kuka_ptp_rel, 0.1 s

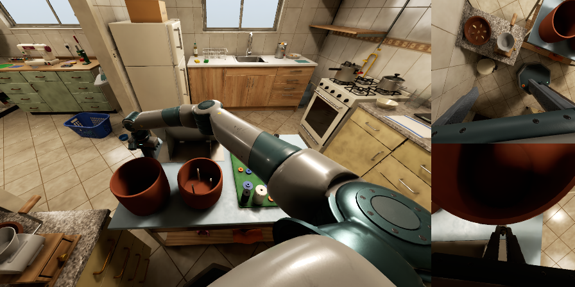R joints 83 5 -100 55 -90 77 -90, 729 -5 84, 0 0 -100, 63 78 0, 14. L joints 13 122 9 114 128 -96 26, 365 484 501, 0 0 -100, 0 -100 0, 128. Torso joints 820. Base. Head -31 43. Camera 124 -40 690, 63 -38 -68, -51 -86 0

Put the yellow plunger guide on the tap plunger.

R: PTP_REL {A1 0.01, A2 0.05, A3 -0.02, A4 0.05, A5 0.03, A6 0.09, A7 -0.97}
R: GRIP(0.0)
SET_base({forward -0.2, left 0.2, turn_left 0.05})
